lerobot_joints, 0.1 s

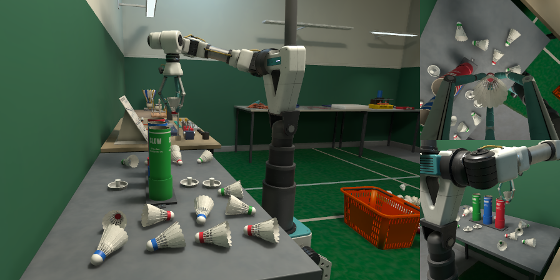R joints 111 34 -104 95 -76 88 57, 510 -89 266, -3 -5 -100, -100 -3 3, 23, tips 0 -17 199, 16 9 199, -16 9 198. Torso joints 321. Base. Camera 719 1105 374, -30 -93 -20, -95 30 2
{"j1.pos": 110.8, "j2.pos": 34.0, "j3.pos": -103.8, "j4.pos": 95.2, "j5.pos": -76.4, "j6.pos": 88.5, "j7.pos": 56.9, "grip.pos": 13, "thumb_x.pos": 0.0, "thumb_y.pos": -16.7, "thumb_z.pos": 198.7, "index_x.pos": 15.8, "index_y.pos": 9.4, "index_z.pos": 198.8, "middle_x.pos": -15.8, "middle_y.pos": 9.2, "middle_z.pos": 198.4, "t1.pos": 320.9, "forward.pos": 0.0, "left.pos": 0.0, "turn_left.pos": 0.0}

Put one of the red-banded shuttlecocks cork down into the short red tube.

{"j1.pos": 110.9, "j2.pos": 28.2, "j3.pos": -100.5, "j4.pos": 85.5, "j5.pos": -74.5, "j6.pos": 87.3, "j7.pos": 53.9, "grip.pos": 5, "thumb_x.pos": 0.0, "thumb_y.pos": -14.5, "thumb_z.pos": 198.7, "index_x.pos": 12.7, "index_y.pos": 7.2, "index_z.pos": 197.7, "middle_x.pos": -12.9, "middle_y.pos": 7.4, "middle_z.pos": 197.5, "t1.pos": 320.8, "forward.pos": 0.0, "left.pos": 0.0, "turn_left.pos": 0.0}
